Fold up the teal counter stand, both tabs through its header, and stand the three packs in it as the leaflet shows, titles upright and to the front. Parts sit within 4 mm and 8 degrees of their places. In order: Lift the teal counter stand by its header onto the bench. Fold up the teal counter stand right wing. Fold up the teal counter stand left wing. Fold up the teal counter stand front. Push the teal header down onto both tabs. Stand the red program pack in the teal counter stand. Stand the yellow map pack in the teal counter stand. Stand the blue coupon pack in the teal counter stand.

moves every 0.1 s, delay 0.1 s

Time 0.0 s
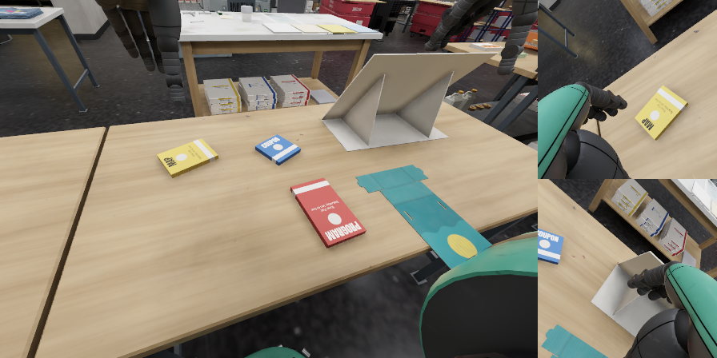C545 R577519342500600499463501593096t515488623i521606624m504606625r487607622l472604602e619532272 L469530326500600499536499407096t515512623i521394624m504394625r487393622l472396602e408503258

hold
R500496499 L500496499e500505503
R501489498e500492501 L500489499e502507507
R501480498501500500500e500485501 L501480498e505506509
R500476498e500480500 L500476498e507503508
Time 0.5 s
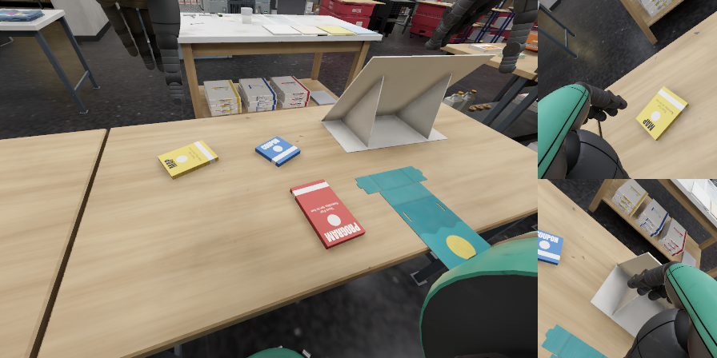C545 R577518342500600499463501593096t515488623i521606624m504606625r487607622l472604602e619532273 L469528326500600499536500407096t515512623i521394624m504394625r487393622l472396602e408506260

R500479499e501479499 L500479498501500501500e506499506
R500483499e501481497 L500484500e506498502
R500485500e502482497 L500486500500500500500e505496501
R500485501e502482497 L500486501e505495501
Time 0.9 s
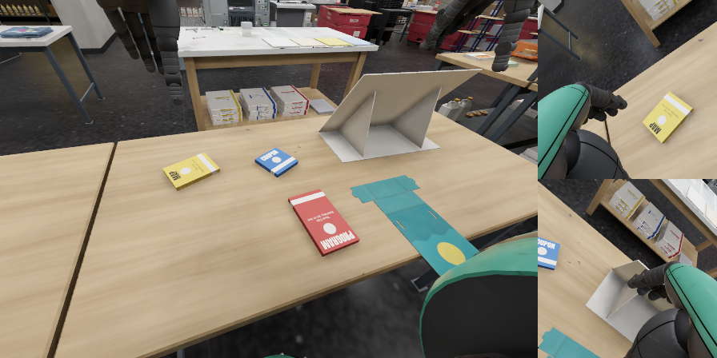C543 R576517345500600500463500593096t515488623i521606624m504606625r487607622l472604602e618532276 L468528329499600500536501407096t515512623i521394624m504394625r487393622l472396602e409514265

R500485501e501482497 L499485501e506495501
R500485500e501482498 L500485500e507497501
R499485500e501483498 L500486500e507499502
R499487501e501483498 L499488501e508502503
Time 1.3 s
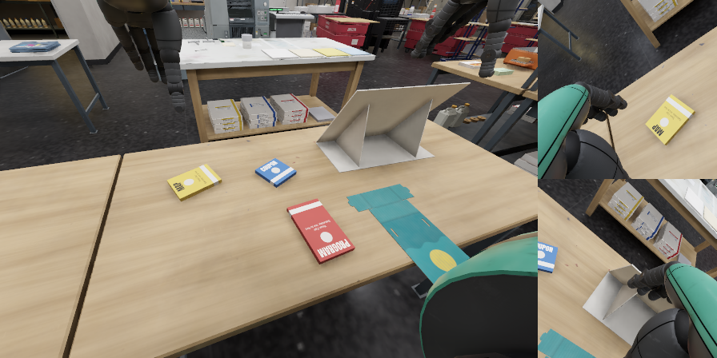C542 R575519348500600500463500593096t515488623i521606624m504606625r487607622l472604602e617532278 L467529332499600500536500407096t515512623i521394624m504394625r487393622l472396602e411520269

R499493502499500500500e502487496 L499494502499500500500e508507503
Re501495498 Le505508502
R500501500 L500502500
hold
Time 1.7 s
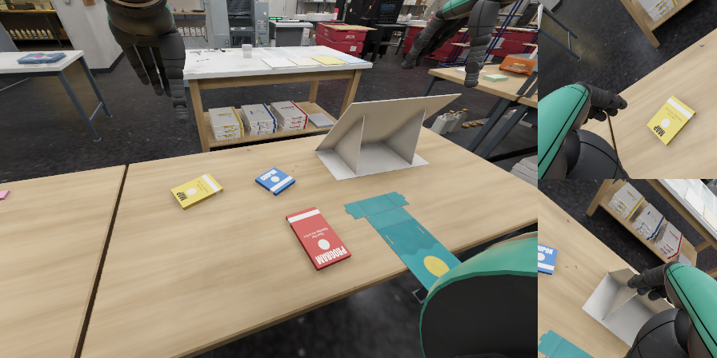C541 R574522350500600499463501593096t515488623i521606624m504606625r487607622l472604602e617533279 L466533334500600499536499407096t515512623i521394624m504394625r487393622l472396602e413527272

hold
hold
hold
Li501500500r500505501
Lm501500500r500528499l501515506
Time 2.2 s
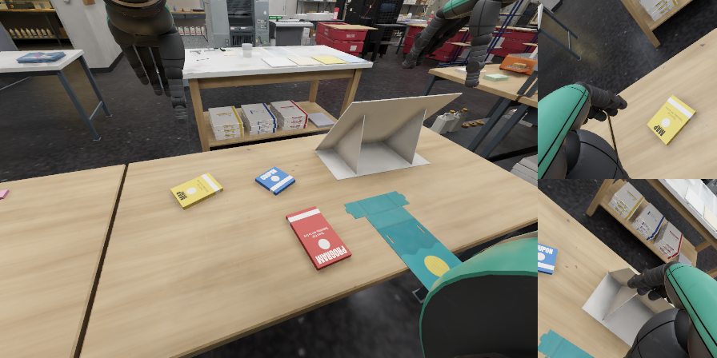C541 R574522350500600499463501593096t515488623i521606624m504606625r487607622l472604602e617533279 L466532334500600499536499407096t515512623i521394624m504394625r487393622l472396602e413527272

Li502500500m502500500r501560478l505546502
Lr502560452l507564478
Lr504536447l506549454
Li501500500l503521458
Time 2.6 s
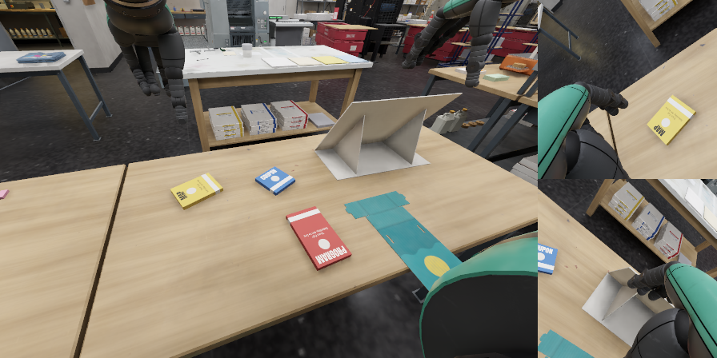C541 R574522350500600499463501593096t515488623i521606624m504606625r487607622l472604602e617533279 L466532334500600499536499407096t515512623i523394624m506394625r490458589l477453595e413527272

Ll500500478
Ll500499493
Rt502501500i500502499 Lr500500499l500499497
Rt527518502i501506497m500506499r500502499 Ll501500497
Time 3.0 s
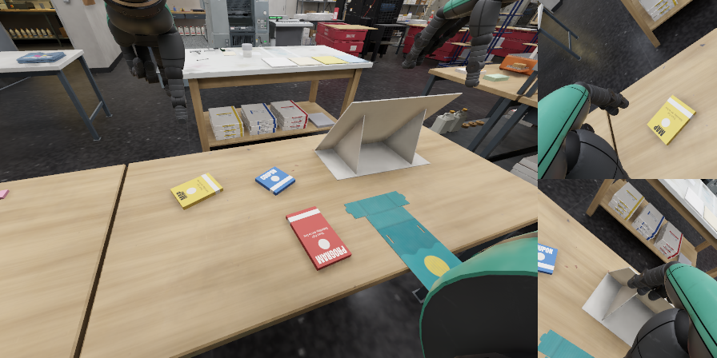C541 R574522350500600499463501593096t515488623i521606624m504606625r487607622l472604602e617533279 L466532334500600499536499407096t515512623i524395624m506394625r490460567l478461562e413527272

Rt554548492i503523487m500519496r499511496l498503498
Rt558576473i505533478m500534487r497525488l495508495
Rt527590455i505534474m500534484r496529483l491514488
Rt491574457i503522480m501527482l490515486
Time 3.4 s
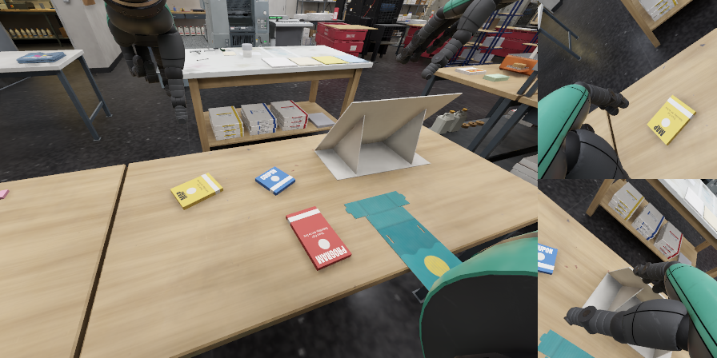C541 R574522350500600499463501593062t580559601i525633608m504638615r485629611l468610598e617533279 L466532334500600499536499407096t515512623i524395624m506394625r490460566l479461559e413527272

Rt477544474i501510490r498510492
Rt488515491i501500500r499505496l496506494
Rt493501503i501497503m500484512r500497502l499503497
Rt493491512i502485513m500435522r502458519l501485510
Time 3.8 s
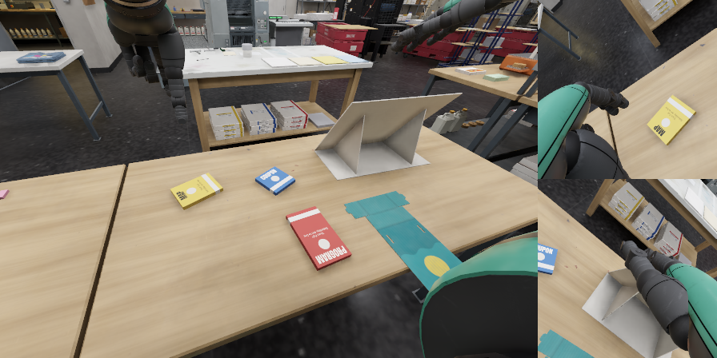C541 R574522350500600499463501593030t561601576i527641600m505652604r483640603l461620590e617533279 L466532334500600499536499407096t515512623i524395624m506394625r490460566l479461559e413527272

Rt484485516i502477517m500396492r506410502l509442514
Rt477482513i502476516m501409449r507405458l516419484
Rt481486507r504440439l514436455
Rt487492503i500490504r502484453l510472455
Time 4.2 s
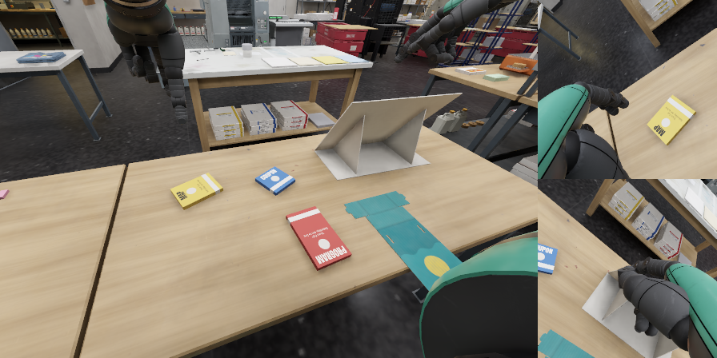C541 R574522350500600499463501593000t540585593i529617618m505542586r489541590l471547593e617533279 L466532334500600499536499407096t515512623i524395624m506394625r490460566l479461559e413527272

Rt496496501r500501483l504497478
Rt499497502m500501494r500501495l501500494
Rt500498501l500501496
Rt500499500l500502497 B498498499
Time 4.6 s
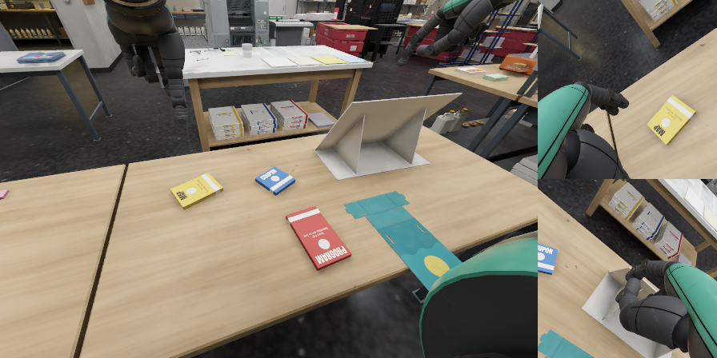C541 R574522350500600499463501593000t533579595i529610621m506541565r490538559l478536557e617533279 L466532334500600499536499407096t515512623i524395624m506394625r490460566l479461559e413527272

Rm500500499 B496495498
B493492497
B491489497
B489486496
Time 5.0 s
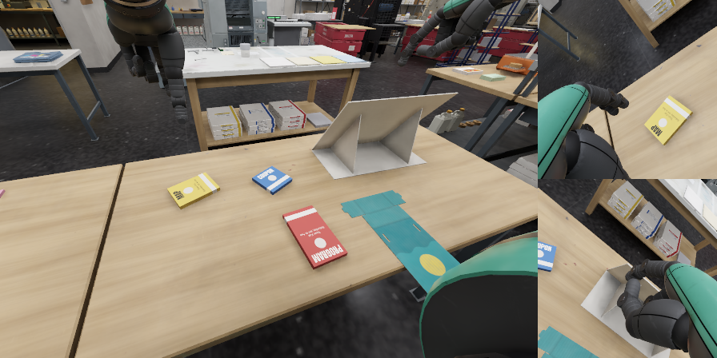C541 R574522350500600499463501593000t533578594i529610621m506541564r490538559l478538555e617533279 L466532334500600499536499407096t515512623i524395624m506394625r490460566l479461559e413527271

B487483495
B484481493
R501500500 B481478492
B479476491
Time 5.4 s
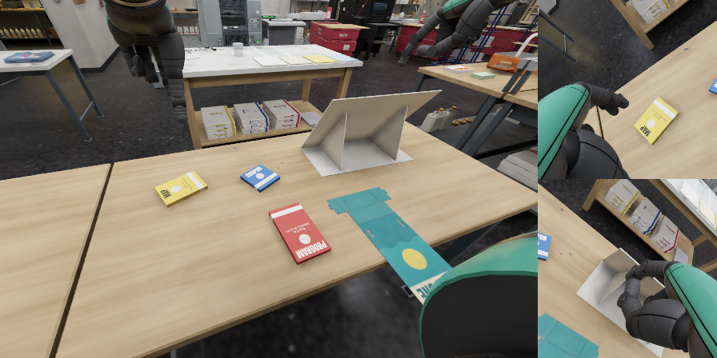C541 R574522350500600499463501593000t533578594i529610621m506541564r490538559l478538555e616533280 L466532334500600499536499407096t515512623i524395624m506394625r490460566l479461559e411527271

B478473491
B476471490
B474468490
B472467489
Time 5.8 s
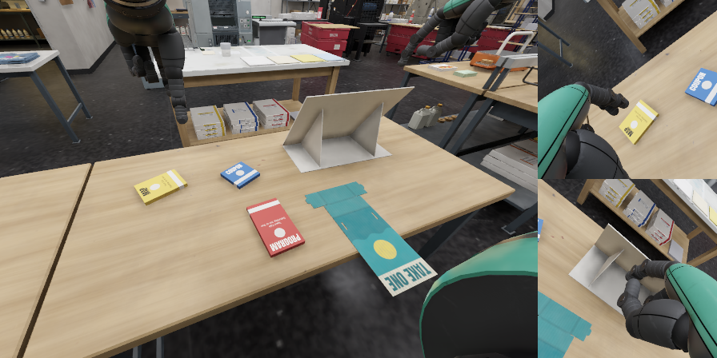C541 R574522350500600499463501593000t533578594i529610621m506541564r490538559l478538555e615533280 L466532334500600499536499407096t515512623i524395624m506394625r490460566l479461559e411527272

B471465488
B469464487
B468462487
B467461487
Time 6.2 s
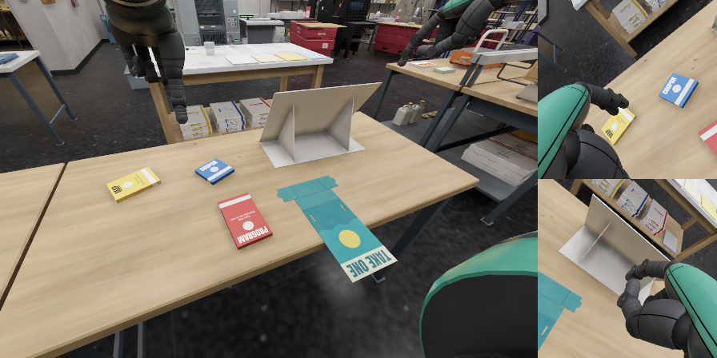C541 R574522350500600499463501593000t533578594i529610621m506541564r490538559l478538555e614533280 L466532334500600499536499407096t515512623i524395624m506394625r490460566l479461559e410527272

B467460487
B466459486
B465459486
B465459486
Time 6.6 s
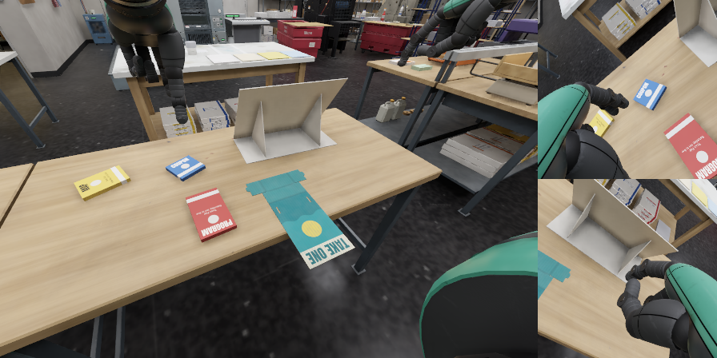C541 R574522350500600499463501593000t533578594i529610621m506541564r490538559l478538555e614533280 L466532334500600499536499407096t515512623i524395624m506394625r490460566l479461559e410527272

B465459486
B465458486
B465459486
B467459486
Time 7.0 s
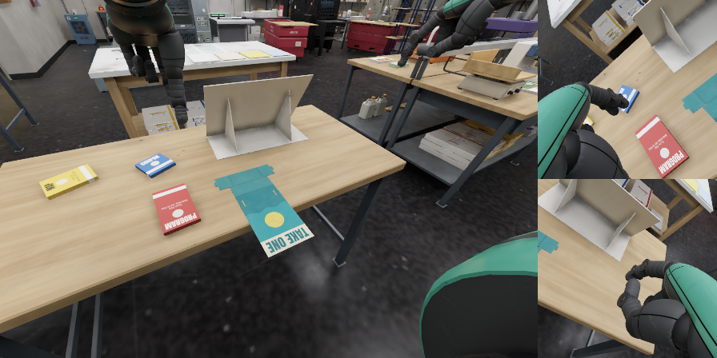C541 R574522350500600499463501593000t533578594i529610621m506541564r490538559l478538555e617533279 L466532334500600499536499407096t515512623i524395624m506394625r490460566l479461559e413527272

B467460486
B468461487
B468463487
B470464488
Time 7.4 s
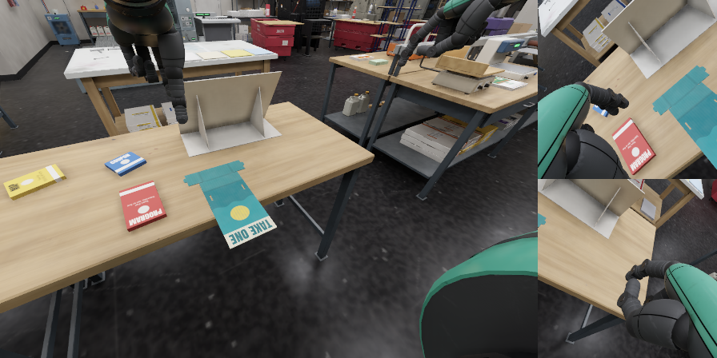C541 R574522350500600499463501593000t533578594i529610621m506541564r490538559l478538555e616533279 L466532334499600499536499407096t515512623i524395624m506394625r490460566l479461559e412527272

B471466489
B473468489
B475470489
B477472490
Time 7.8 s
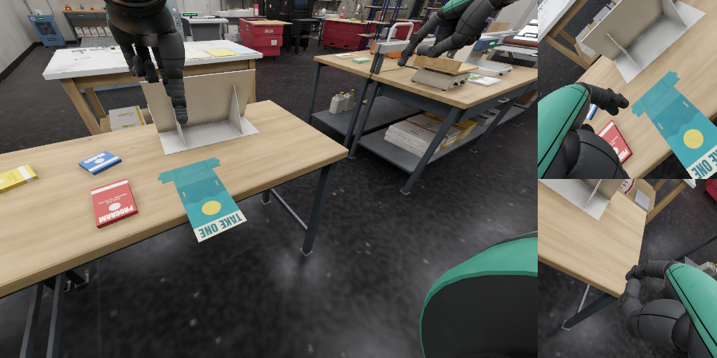C541 R574522350500600499463501593000t533578594i529610621m506541564r490538559l478538555e614533280 L466532334499600499536499407096t515512623i524395624m506394625r490460566l479461559e410527272

B478474491
B480476492
B482479493
B485482494
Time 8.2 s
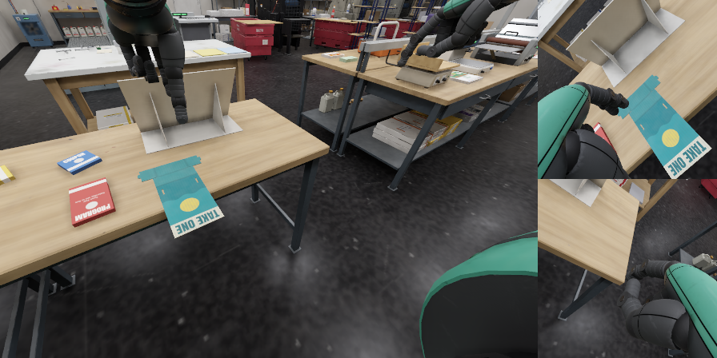C541 R574522350500600499463501593000t533578594i529610621m506541564r490538559l478538555e616533279 L466532334499600499536500407096t515512623i524395624m506394625r490460566l479461559e412527272

B487484495
B490487496
B492490497
B495493498
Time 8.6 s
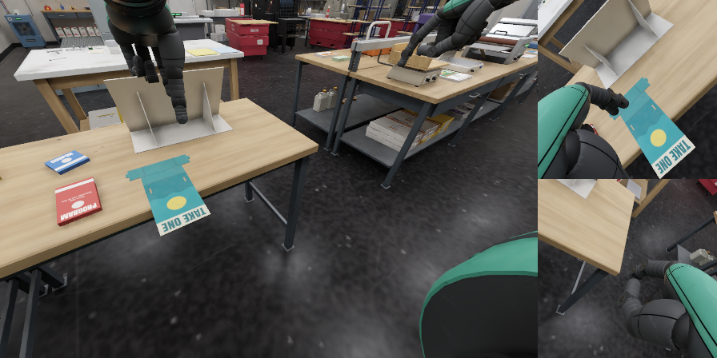C541 R574522350500600499463501593000t533578594i529610621m506541564r490538559l478538555e616533279 L466532334499600499536499407096t515512623i524395624m506394625r490460566l479461559e412527272

B497496499
hold
hold
hold
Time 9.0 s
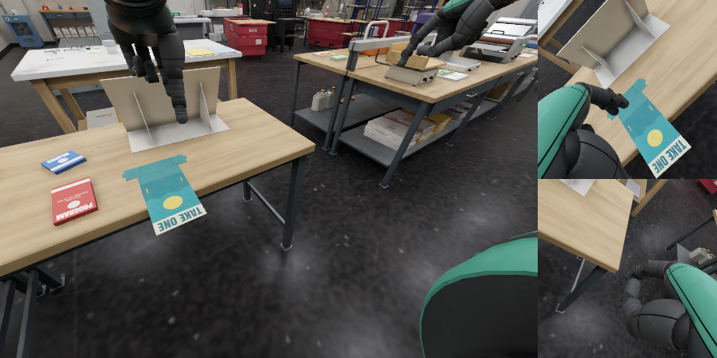C541 R574522350500600499463501593000t533578594i529610621m506541564r490538559l478538555e617533279 L466532334499600499536499407096t515512623i524395624m506394625r490460566l479461559e412527272

hold
hold
R505506487503496506500 L495519506506501500500t500497501i500506501m500503500e485510492
R509512473506493513500 L489540512511502500500t500492501i500511501m500508500e475524486
